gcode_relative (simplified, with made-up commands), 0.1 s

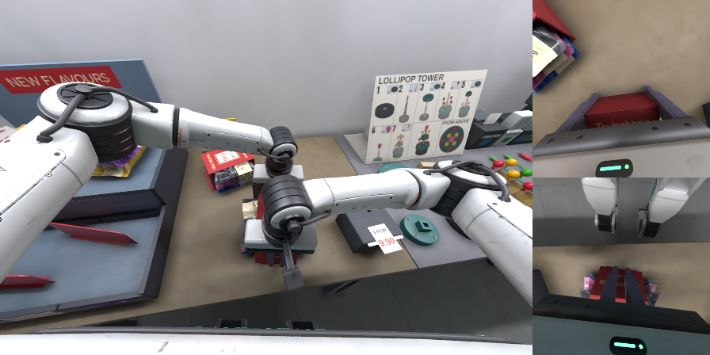R 281 -23 809, -2 0 -100, 2 100 0, 16. L 478 -26 778, 9 0 -100, -1 -100 0, 109. Base. Camera 148 1 1281, 65 1 -76, 1 -100 0

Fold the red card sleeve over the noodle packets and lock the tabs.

T1 G91 G1 X3.3 Y-0.1 Z-1.4 A0.0 B-1.2 C0.0 S15.8
T2 G91 G1 X0.0 Y0.0 Z0.0 A0.0 B0.0 C0.0 S105.5
